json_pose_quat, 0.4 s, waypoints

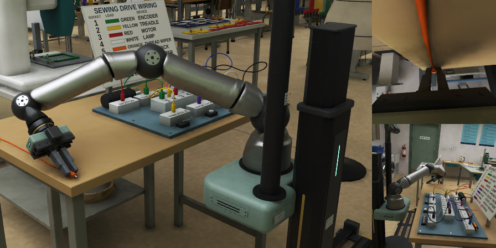R 293 530 17, -81 0 -58, 0 -100 0, 12. Base. Camera -645 1133 539, 63 -70 -34, -74 -67 1
{"arm": {"position": [0.293, 0.530, 0.017], "rotation": [0.002, 0.889, 0.001, -0.457], "gripper": 0.012}, "base": [0.000, 0.000, 0.000]}

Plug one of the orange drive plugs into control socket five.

{"arm": {"position": [0.319, 0.422, 0.128], "rotation": [-0.002, 0.941, -0.001, -0.339], "gripper": 0.000}}
